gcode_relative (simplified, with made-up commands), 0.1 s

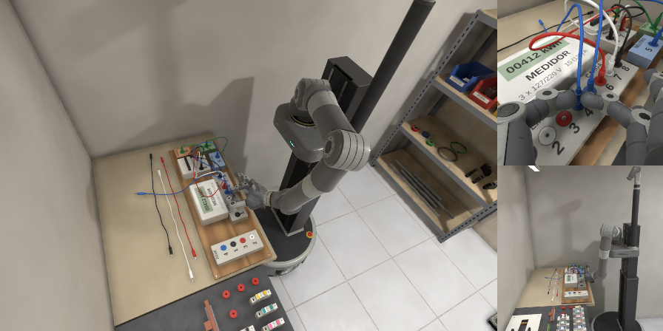R 397 67 933, 59 -67 -45, -77 -64 -5, 4, tips 0 -16 159, 30 94 176, 0 11 161, -30 94 177. Base. Camera 711 672 1952, -34 -55 -76, -90 41 11

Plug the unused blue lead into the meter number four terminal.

G91 G1 X0.1 Y0.1 Z-0.4 A0.0 B0.0 C0.0 S0.0
M100 (thumb) 0.0 1.5 -1.5
M100 (middle) 0.0 -2.0 -2.5
